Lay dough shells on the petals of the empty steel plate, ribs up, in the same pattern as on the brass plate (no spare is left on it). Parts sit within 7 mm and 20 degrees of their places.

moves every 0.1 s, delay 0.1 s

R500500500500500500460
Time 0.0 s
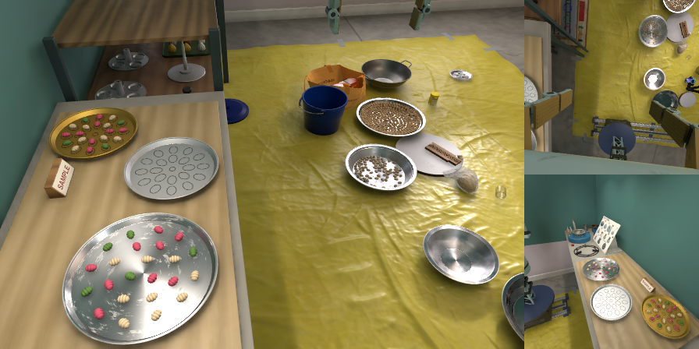C543 R564593472500600500599500511176e596439382

R495503495500501500460
R487507488500501500460
R477512479500502500460
R469516472500503500460
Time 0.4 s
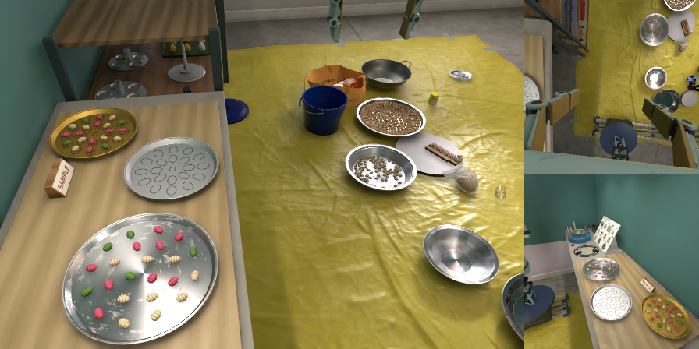C543 R560595469500600500599500510143e595439381

R464518467500504500460
R462519465500504500460
R461519464500504500460
R461520464499504501460
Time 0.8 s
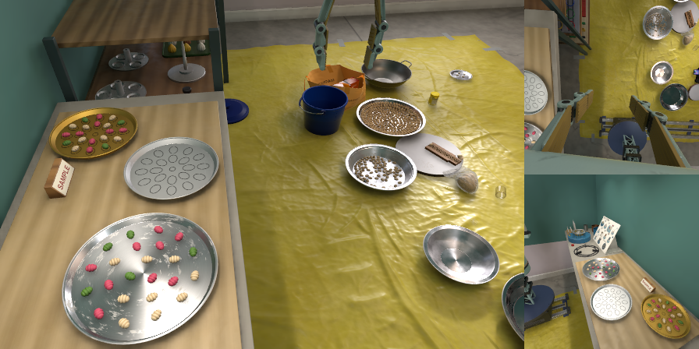C543 R544603455501600501600499504085e585439377

R461520464499504501460
R462519465499504501460
R461519464499504501472
R461520465499504502500
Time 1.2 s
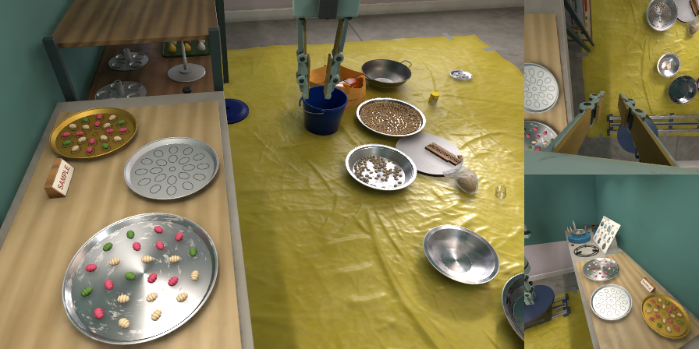C543 R527612439501600501600499497028e573440373

R462520464499504502500
R462520465499504501500
R461520464499504501500
R461520465499504502500
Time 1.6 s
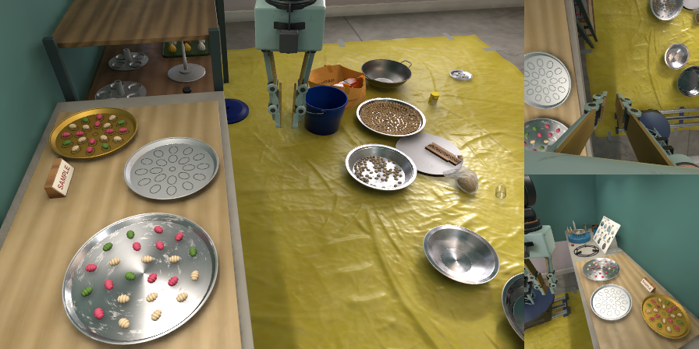C543 R508622422502600501600499490022e557445367

R462519464499504502500
R461520464499505502500
R461520464499504501500
R461519465499504501500
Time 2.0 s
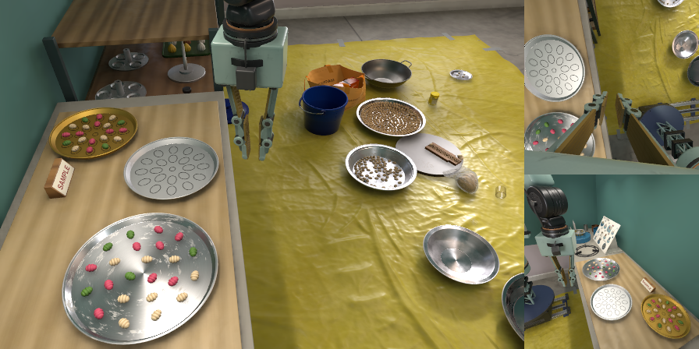C543 R493629408501600501599499484022e547449362

R461520465499504502500
R461520465500504502500
R461520464500504502500
R461520464499504502500
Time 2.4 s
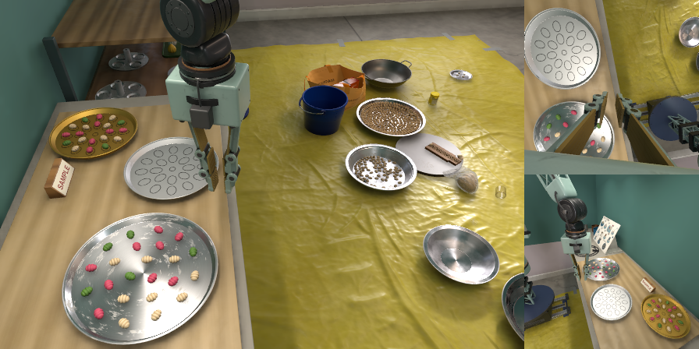C543 R474639391501600501597499477022e529457353

R464519466499504501500
R466517470499504502500
R473514476499503502500
R482509484
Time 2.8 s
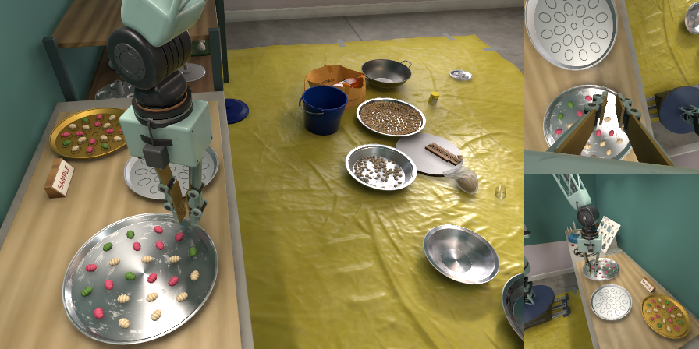C543 R460647378501600501596499472022e518465346

R491504492
R497501497
hold
hold
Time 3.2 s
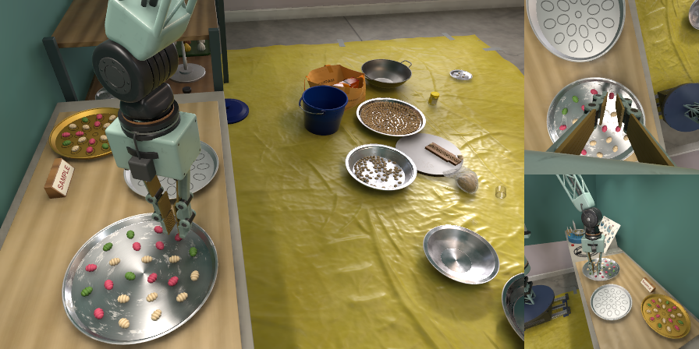C543 R457648375500600500596500472022e516466344

R500501501500501500500
R500508500500504500500
R500515500500505500500
R500515500500504500500
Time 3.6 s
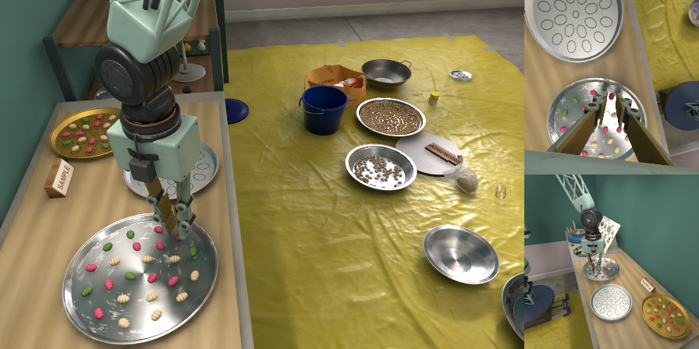C543 R457651375500600500595500467022e515468345

R500510500
R500505500
R500503500
hold
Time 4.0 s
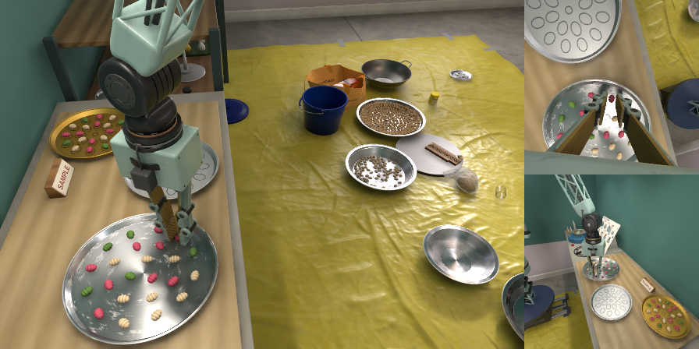C543 R457654375500600500594500466022e514470346

R500500500500500500492
hold
hold
hold
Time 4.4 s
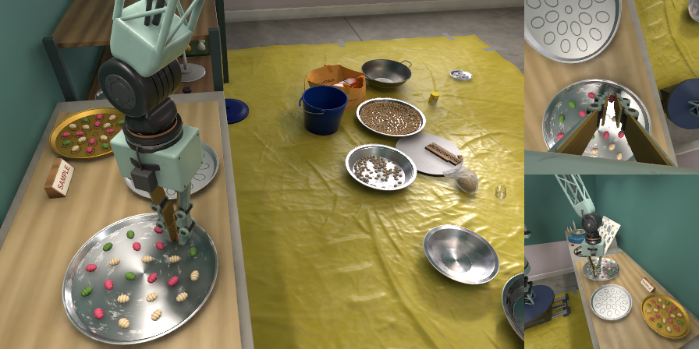C543 R457654375500600500594500466014e514470346

R500499500
R500491500
R500483502500499500500
R498479509500497500500
R495482519500494500500
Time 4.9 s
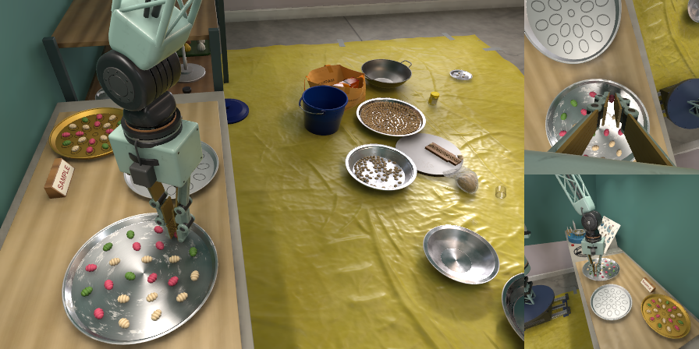C543 R457650376500600500594500467014e516467345

R492486530500491500500
R490490537500488500500
R489495542500487500500
R489498543500487500500
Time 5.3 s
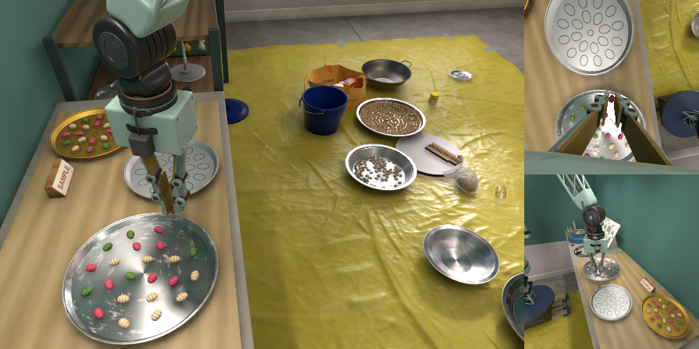C543 R454644387500600500598500479014e519467350

R489501544500486500500
R488503543501486501500
R489505540501488501500
R491508535502489501500
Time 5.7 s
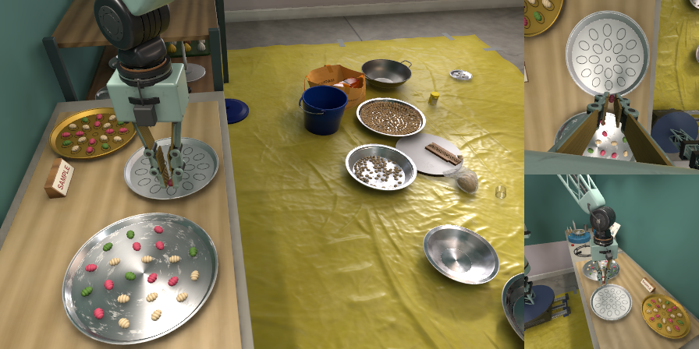C543 R449643408501600499600499502014e518478363

R494510526502492501500
R496508516502495501500
R498505507
hold
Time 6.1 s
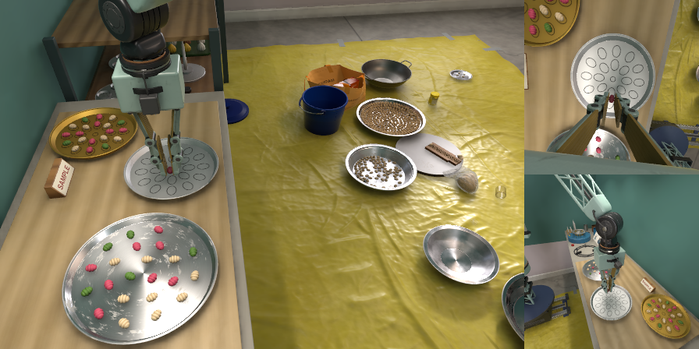C543 R447647418501600499599499513014e517483368

R500500500501500501500
hold
hold
hold
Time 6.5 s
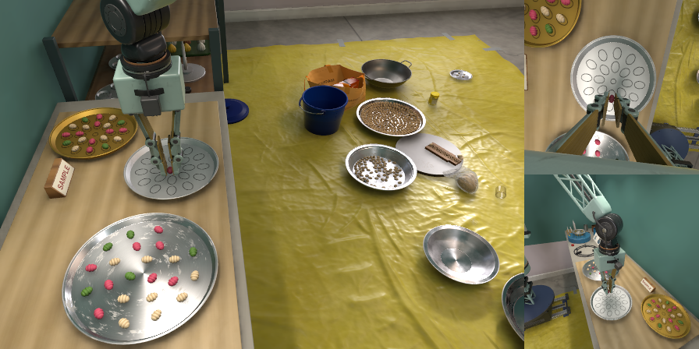C543 R447647419500600500599500513014e517483368

hold
R500508500
R499516499
R499517500
